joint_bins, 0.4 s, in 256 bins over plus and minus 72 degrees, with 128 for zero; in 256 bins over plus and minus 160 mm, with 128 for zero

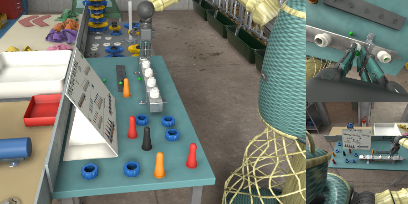R joints 138 65 31 109 -76 -72 25, 659 -469 132, 0 0 -100, 13 -99 0, 12. Torso joints 618. Base. Camera 639 1053 717, -1 -87 -50, -100 1 2

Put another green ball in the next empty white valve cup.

128 128 127 130 127 129 129 20 128 128 128 128
